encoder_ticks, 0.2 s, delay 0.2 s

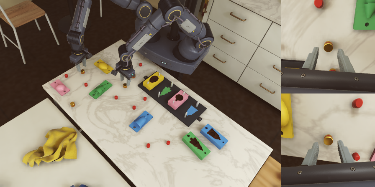R joints 34 44 27 93 -51 53 -76, 493 -330 911, 0 0 -100, 100 9 0, 42. L joints -40 58 -10 94 -13 40 35, 424 -54 910, 0 0 -100, -17 -98 0, 42. Torso joints 591. Base. Camera 1134 477 1956, -52 -31 -79, -57 82 5
2439,2553,2358,3104,1470,2648,1188,42,1589,2710,1933,3122,1905,2501,2441,42,591,0,0,2048

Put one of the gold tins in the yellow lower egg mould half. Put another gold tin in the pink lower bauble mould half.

2436,2583,2340,3100,1453,2622,1198,2,1600,2744,1933,3115,1905,2475,2439,2,591,0,0,2048
